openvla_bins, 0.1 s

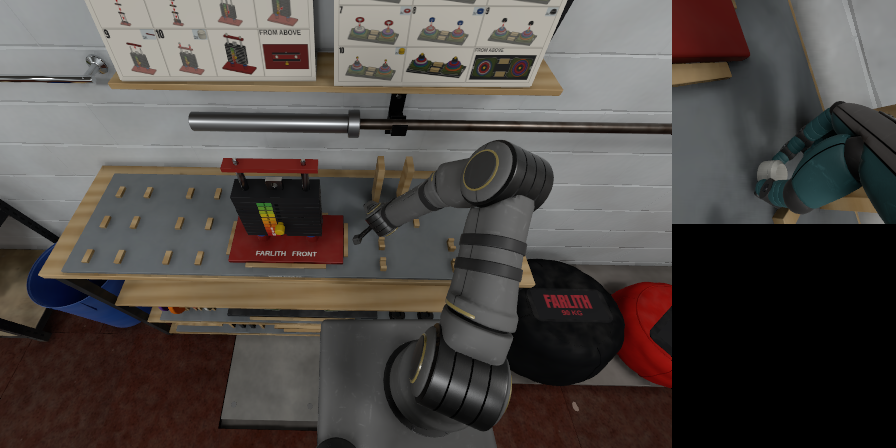R 118 -7 908, 28 45 85, -28 -81 52, 8, tips 14 24 105, 13 52 105, 5 37 54. Base. Head 0 57. Camera 787, 0 -54 -84

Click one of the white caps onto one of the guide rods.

124 121 118 128 128 128 0 128 128 128 128 128 128 128 128 128 128 128 128 128 128
